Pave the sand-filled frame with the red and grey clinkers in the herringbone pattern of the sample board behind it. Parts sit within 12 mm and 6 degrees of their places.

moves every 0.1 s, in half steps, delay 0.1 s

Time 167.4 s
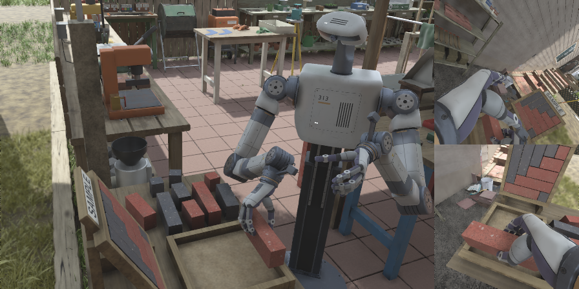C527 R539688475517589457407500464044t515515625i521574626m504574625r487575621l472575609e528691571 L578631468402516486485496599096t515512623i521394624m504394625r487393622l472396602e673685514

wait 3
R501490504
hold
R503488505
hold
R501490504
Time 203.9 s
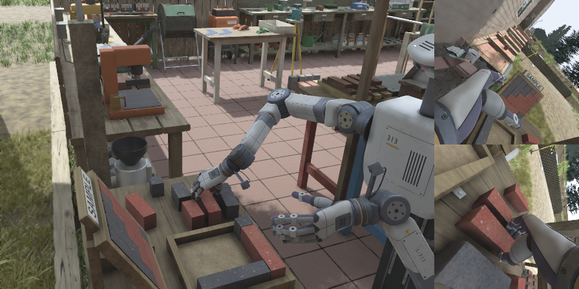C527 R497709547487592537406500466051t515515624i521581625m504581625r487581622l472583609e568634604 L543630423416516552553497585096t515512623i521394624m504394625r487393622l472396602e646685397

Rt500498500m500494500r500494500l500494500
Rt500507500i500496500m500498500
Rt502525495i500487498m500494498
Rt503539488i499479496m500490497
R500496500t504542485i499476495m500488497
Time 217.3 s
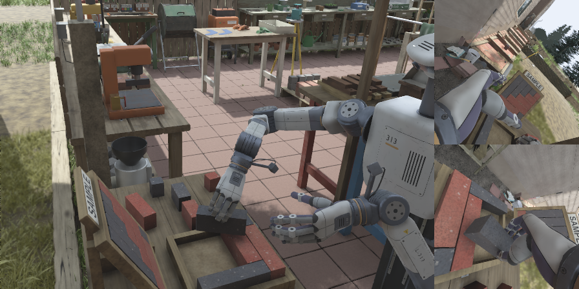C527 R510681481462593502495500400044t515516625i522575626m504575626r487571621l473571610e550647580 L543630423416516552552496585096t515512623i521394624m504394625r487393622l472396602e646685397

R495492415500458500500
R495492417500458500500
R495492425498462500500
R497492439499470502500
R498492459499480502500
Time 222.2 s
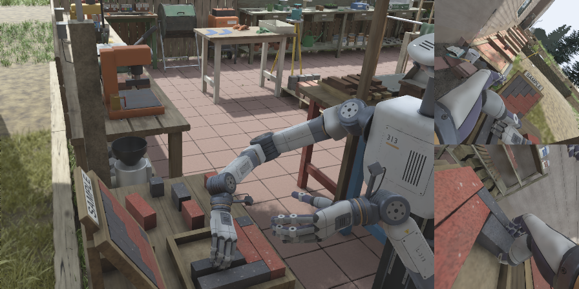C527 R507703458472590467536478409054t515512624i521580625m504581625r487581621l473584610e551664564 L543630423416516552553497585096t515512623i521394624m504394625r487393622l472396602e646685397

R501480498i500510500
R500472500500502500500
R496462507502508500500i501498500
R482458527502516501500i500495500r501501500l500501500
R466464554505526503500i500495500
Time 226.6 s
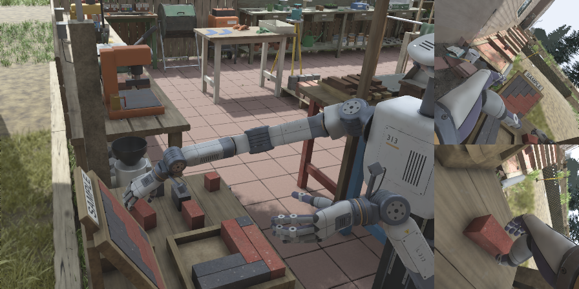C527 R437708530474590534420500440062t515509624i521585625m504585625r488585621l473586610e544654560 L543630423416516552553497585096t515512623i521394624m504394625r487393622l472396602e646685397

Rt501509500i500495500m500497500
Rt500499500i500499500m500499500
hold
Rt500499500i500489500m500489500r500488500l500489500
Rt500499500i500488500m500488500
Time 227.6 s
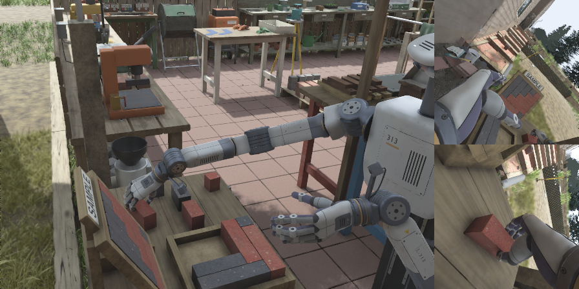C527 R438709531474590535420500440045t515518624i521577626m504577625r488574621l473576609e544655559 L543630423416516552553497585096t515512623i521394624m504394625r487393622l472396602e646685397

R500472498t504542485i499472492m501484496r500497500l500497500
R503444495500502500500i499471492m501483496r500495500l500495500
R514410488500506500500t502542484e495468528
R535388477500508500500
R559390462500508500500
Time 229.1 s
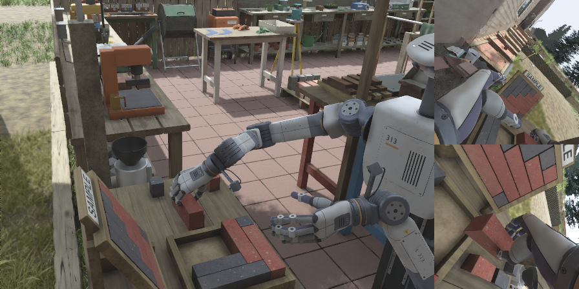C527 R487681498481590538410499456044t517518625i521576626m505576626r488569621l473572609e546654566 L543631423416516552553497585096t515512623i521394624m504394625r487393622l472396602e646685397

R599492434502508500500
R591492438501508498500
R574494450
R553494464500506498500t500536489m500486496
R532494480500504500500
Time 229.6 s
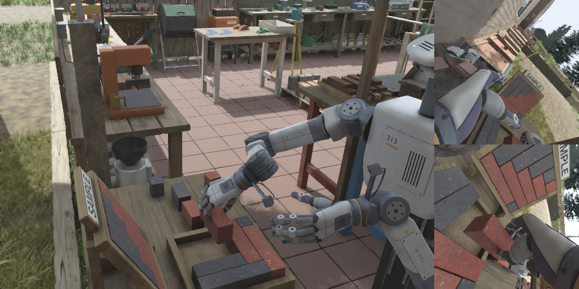C527 R507681484484590540407500462044t516518624i521576626m504577626r488569621l473572609e545660554 L543630423416516552552496585096t515512623i521394624m504394625r487393622l472396602e646685397

R520494489
R511494495
R505494497
hold
hold
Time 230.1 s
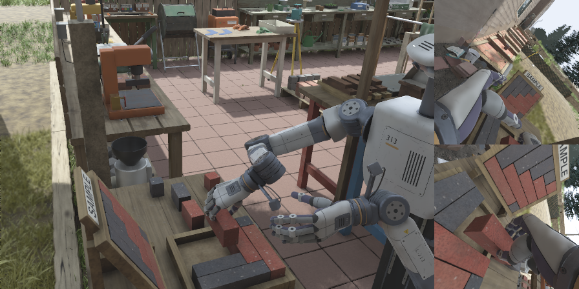C527 R509681483484590540407500463044t516517625i521576626m504576626r488569621l473572609e545661552 L543630423416516552553497585096t515512623i521394624m504394625r487393622l472396602e646685397

hold
hold
hold
R504492501
hold
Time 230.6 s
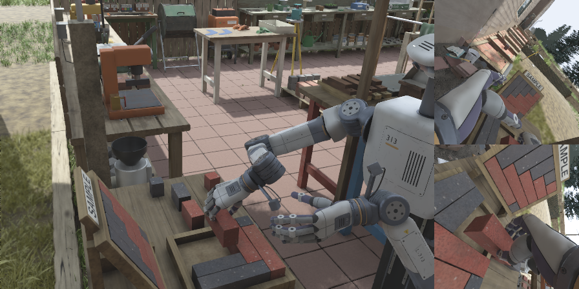C527 R509681483484590540407500463044t516517625i521576626m504576626r488569621l473572609e545661552 L543630423416516552553497585096t515512623i521394624m504394625r487393622l472396602e646685397

hold
hold
R497508497503500497500t500535489i499477494m500487496
R493526496506500492500
R494538491508500490500
R496538491506500490500
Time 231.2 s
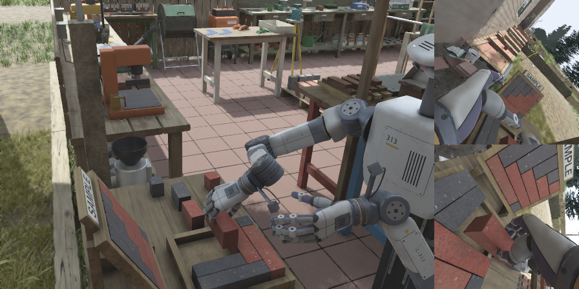C527 R509684483486590542407503463044t516517624i521576626m504577626r488569621l473572609e545661551 L543630423416516552552497585096t515512623i521394624m504394625r487393622l472396602e646685397

R499532490504498493500t500536488i499476494m500486496
R500528492502500493500
R499522496502500493500
R500522498502500493500
R500522498502500493500
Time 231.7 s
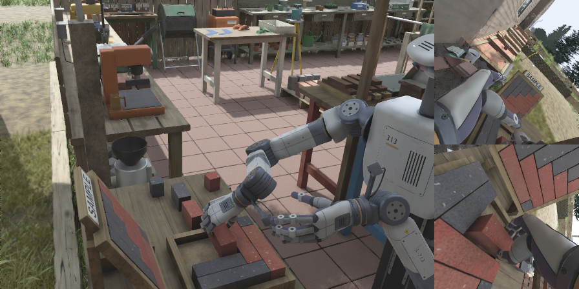C527 R508694481493589545408512463044t516518624i521576626m504577626r488569621l473572609e546664549 L543630423416516552552497585096t515512623i521394624m504394625r487393622l472396602e646685397

R501524498502500493500
R502524500502500493500e502502500
R504520499e502502501
R504514501501500498500e502502501
R504510499e502504501
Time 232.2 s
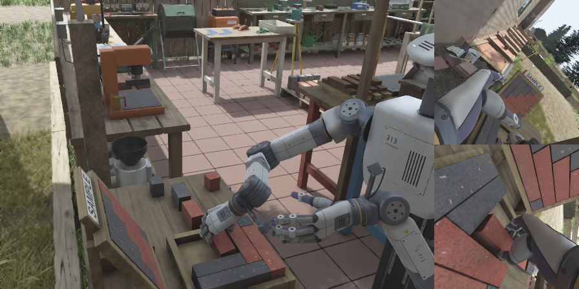C527 R508702481498588547409518463044t516518624i521576626m504577626r488569621l473572609e547666548 L543630423416516552553496585096t515512623i521394624m504394625r487393622l472396602e646685397

Re500502502
R502496500
R502496500
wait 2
R502500501t500519496i499488498m500493498
Rt501500500i500499500m500499500
Rt500498500i500502500m500502500r500502500l500502500
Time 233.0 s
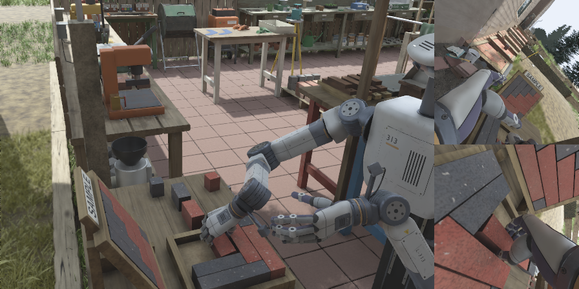C527 R508703481498588547409518463045t515517624i521577626m504577626r488569621l473572609e548666548 L543630423416516552553497585096t515512623i521394624m504394625r487393622l472396602e646685397

Rt500495500i500504500m500504500r500505500l500505500
Rt500492500i500505500m500505500r500510500l500510500
Rt500493500m500504499r500509500
R502502500i500499499m500500499
Rt500493500m500497499
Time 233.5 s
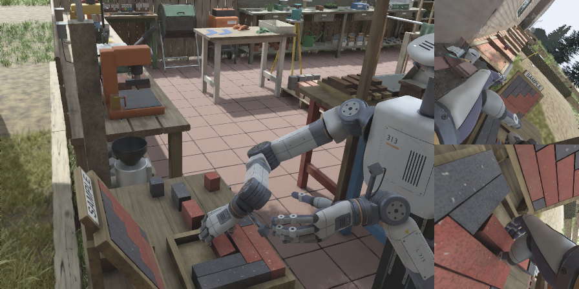C527 R508703481498588547409518463052t515516624i521583626m504583625r488579621l473581609e548666548 L543630423416516552553497585096t515512623i521394624m504394625r487393622l472396602e646685397

R502500501t500491500i500500499m500499500r500503500l500503500
R502496501t500490500i500501500
R502490501t500488500i500503500m500502500r500503500l500503500
R504484501t500488500m500502500
R503472503t500489500r500502500l500502500
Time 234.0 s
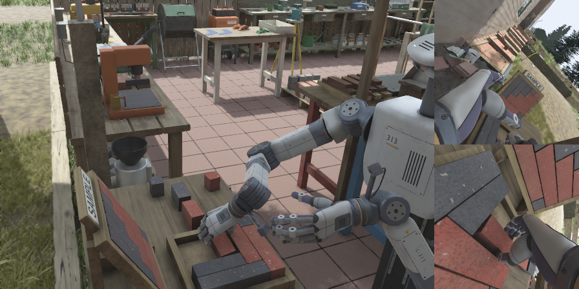C527 R508702481498588547409518463059t515509624i521582625m504582625r488583621l473585609e547666548 L543630423416516552553497585096t515512623i521394624m504394625r487393622l472396602e646685397

R498458509500500502500t500501500l500501500
R485458531499500502500t500505500m500501500
R470466561497500503500t500506500
R457478589495500505500i500501500
R454490603495500505500e514468597
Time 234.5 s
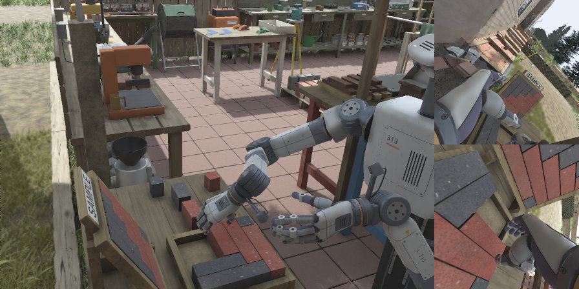C527 R505693487497589546408516463061t515508624i521583625m504584625r488584621l473586609e546662554 L543630423416516552553496585096t515512623i521394624m504394625r487393622l472396602e646685397

R451498607497500505500m500501500r500501500l500501500e519462600
R449500608497500505500
R448500606496500507500t500499500i500501500
R449500608496500507500
R450500605495500505500m500501500r500501500
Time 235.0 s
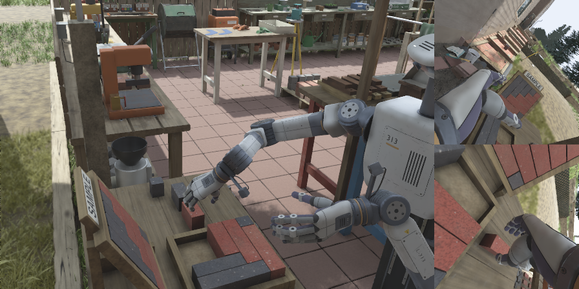C527 R491692516492590543408509462061t515509624i521584625m504585625r488585621l473588609e553651582 L543630423416516552553497585096t515512623i521394624m504394625r487393622l472396602e646686397

R449500608495502505500
R449500608496500507500i500501500l500501500
R449500608496500507500
R451504601497500505500
R455512592497500505500
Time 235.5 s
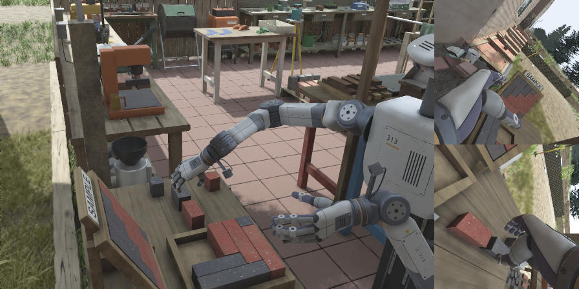C527 R480692540488591540407504462062t515508624i521585625m504585625r488586621l473588609e560640595 L543630423416516552553497585096t515512623i521394624m504394625r487393622l472396602e646686397

R468522568497500505500
R481526540
R490524519499500502500
R498518507
hold
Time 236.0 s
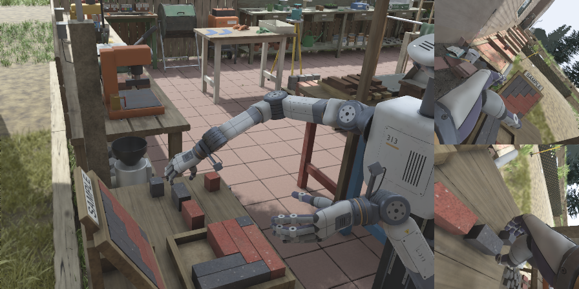C527 R472697555485591538407500462062t515508624i521586625m504585625r488586621l473589609e564635600 L543630423416516552553497585096t515512623i521394624m504394625r487393622l472396602e646686397

R500502500
hold
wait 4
R500502498
hold
hold
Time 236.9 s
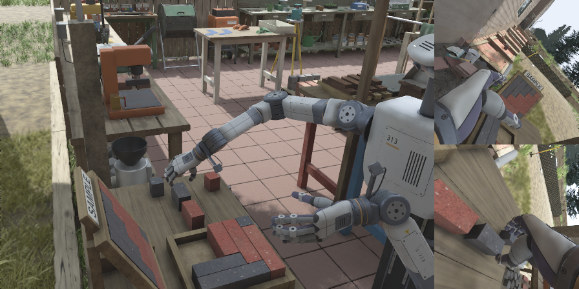C527 R472698556485591538407500462062t515508624i521586625m504585625r488586621l473589609e564635600 L543630423416516552553497585096t515512623i521394624m504394625r487393622l472396602e646686397

hold
R500514500500502500500
R500528498
R500540498
R498538500
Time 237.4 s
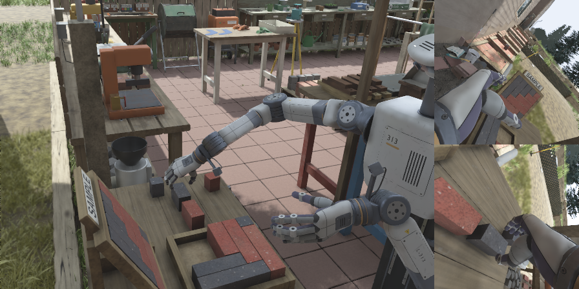C527 R472703555485591538407500463062t515508624i521586625m504585625r488586621l473589609e563638599 L543630423416516552553497585096t515512623i521394624m504394625r487393622l472396602e646686397

R500536500
R500524500t500502500i500498500r500498500l500497500
R500514500t500507500i500496500m500499500
R500508500t500501500i500499500m500500501
Rt500500501i500499500m500498500
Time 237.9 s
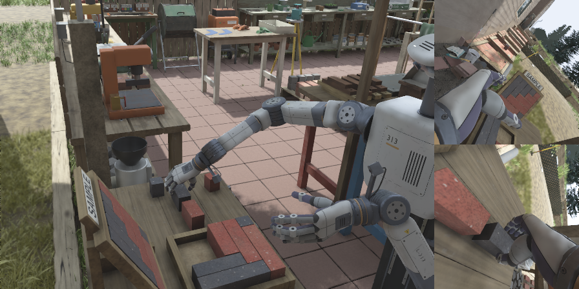C527 R472709555485591538407500463057t515512624i521583625m504585625r488584621l473586609e563641597 L543630423416516552553497585096t515512623i521394624m504394625r487393622l472396602e646686397

Rt500498500m500498500
Rt500506500i500493501m500494500r500494500l500493500
Rt500511500i500487501m500488500r500488500l500487500
Rt500511500i500488500m500488500r500488500l500488500
Rt501506499i499498499m500500499r500496500l500498500
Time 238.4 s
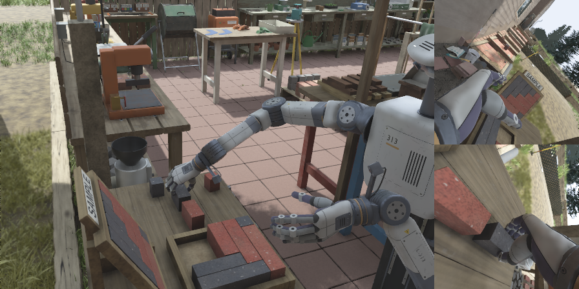C527 R472709555485591538407500463046t515515625i522576626m504577626r488574622l473574609e563641597 L543630423416516552553497585096t515512623i521394624m504394625r487393622l472396602e646686397

Rt502524495i499490497m500498498
Rt504540487i499481495m500493497
R500496500t504543484i499477494m500490497
R498482500t504543484i499473493m500486497r500498500l499498500
R498462500500496500500m501485497r500496500l499496500
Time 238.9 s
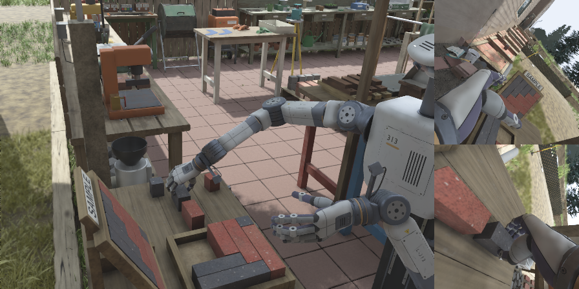C527 R472709555485591538407500463044t515519624i521578625m504578625r488574622l473576609e563641598 L543630423416516552553497585096t515512623i521394624m504394625r487393622l472396602e646686397

R497436505500486502500i500471493
R501416506500474502500r500494499l500498500
R508408490499464502500i499472493m500485496r500493498
R515414463498460500500
R521434435500460500500r500499500
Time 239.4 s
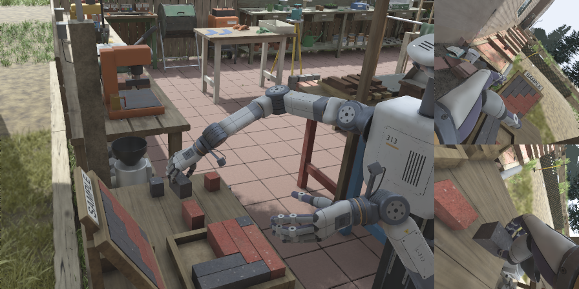C527 R473691553477591533418500443044t516519624i521578626m504578626r487567620l472573609e566628603 L543630424416516552553497585096t515512623i521394624m504394625r487393622l472396602e646685397

R523448418500460500500
R526462409500460500500r500502501
R529470410500460500500
R530478408500460500500t502541484r500502501e483526482
R530480406500458500500e480526478
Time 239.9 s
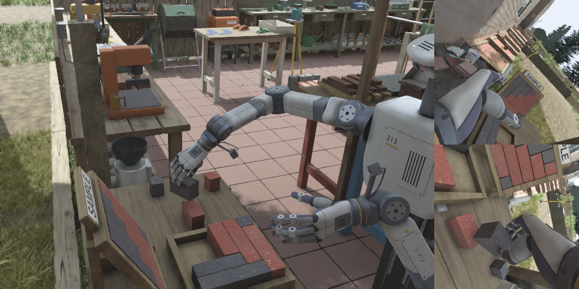C527 R479682531466591523443500418044t516519624i521578626m504578626r487568621l472573609e563631600 L543630423416516552552497585096t515512623i521394624m504394625r487393622l472396602e646685397

R528488406500460500500
R528490406500460500500
R529494404498460500500
R528494406498460500500
R528496406500460500500
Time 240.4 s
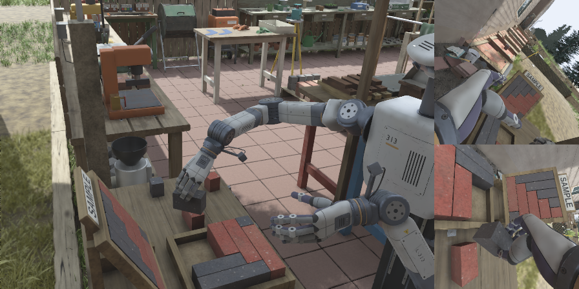C527 R484681509461591512471500404044t516519624i521578626m504578626r487569622l472573609e558639594 L543630423416516552552497585096t515512623i521394624m504394625r487393622l472396602e646685397

R528494406500458500500t502540485i500473493r500501500
R528494406500458500500
R528494406500460500500
R527496404500460500500t502540485r500499499
R528496406498460500500
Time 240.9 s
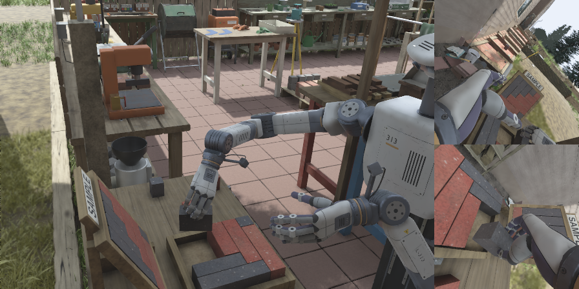C527 R491681483459591496510500401044t515519624i522578626m504578626r487570621l472573609e549650576 L543630423416516552552497585096t515512623i521394624m504394625r487393622l472396602e646685397

R526496415498464500500m500485496r500498499
R523494426500468500500r500497500
R515494447500476500500
R512494466500484500500t502539486i498474493r500501500
R508496483r500504501
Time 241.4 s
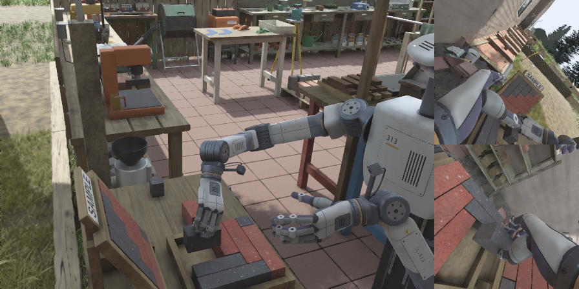C527 R496681466462591486535500406044t515519624i522578626m504578626r487567621l472573609e544653562 L543630423416516552552496585096t515512623i521394624m504394625r487393622l472396602e646685397

R506496492498496500500
R503494497r501500500
R502494500
hold
Rr500498500
hold
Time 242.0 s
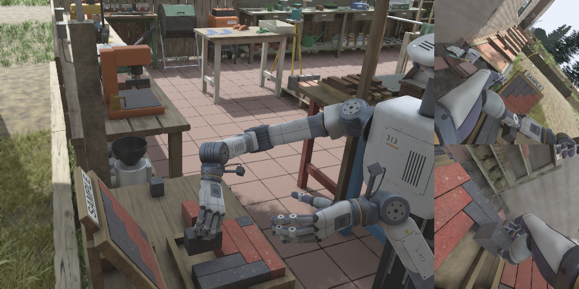C527 R496681464462591485536499407044t515519624i521578626m504578626r488568621l472573609e544654561 L543630423416516552553497585096t515512623i521394624m504394625r487393622l472396602e646685397

Rr499500500
Rr499503500
R502494501
Rr500501500
Rr501496499
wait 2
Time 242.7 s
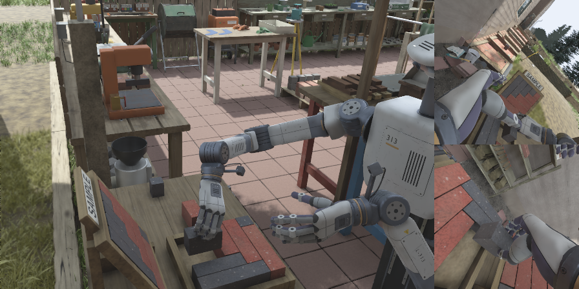C527 R496681465462591485536499407044t515519624i521578626m504578626r488568621l472573609e544654561 L543630423416516552553497585096t515512623i521394624m504394625r487393622l472396602e646685397

R502512508494498500500t501539486r499502501
R502530514489496497500
R503550520486498495500
R504554516484500496500
R505554513487500497500
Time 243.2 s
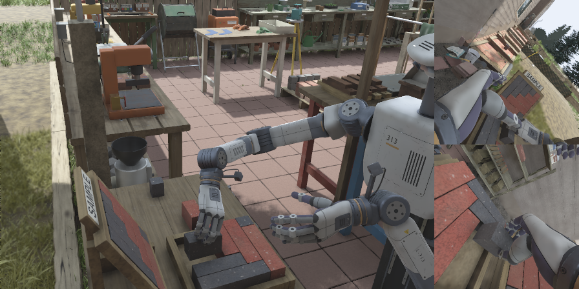C527 R497688467465591477538492408044t514519624i521578626m504578626r487568621l472573609e546657564 L543630423416516552553497585096t515512623i521394624m504394625r487393622l472396602e646685397

R502544508489500497500
R501538504491500496500
R502534500491500496500e511516501
R504526499e506510500
R503518497e503506497
